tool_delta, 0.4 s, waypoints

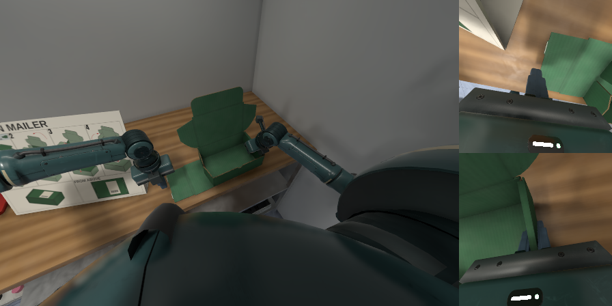R 95 524 468, -25 85 46, 89 1 46, 9. L -236 499 272, -1 100 0, 89 1 46, 0. Base. Head -20 50. Camera 546, 0 77 64, 100 0 0

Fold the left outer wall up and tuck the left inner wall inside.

R491501515501501500499 L508496536500500500501 B500500500 E500500
